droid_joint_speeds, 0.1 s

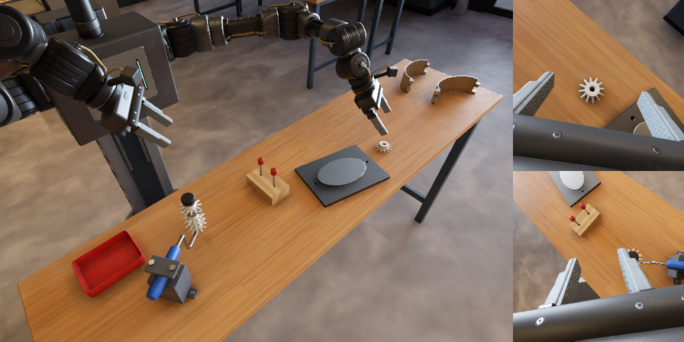R joints 118 26 -78 102 -71 19 -53, 525 -36 335, 25 54 -80, 81 -57 -14, 50. L joints 99 58 -95 70 -64 -21 -53, 679 603 117, 54 30 -79, 49 -87 0, 110. Torso joints 675. Camera 1062 -208 747, -55 42 -72, 64 77 -5

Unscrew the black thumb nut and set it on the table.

[0.41, -0.39, -0.82, -0.46, 0.06, 0.26, 0.17, 0.55, 0.01, 0.00, 0.00, 0.00, -0.01, 0.00, 0.00, 0.00, -0.005]
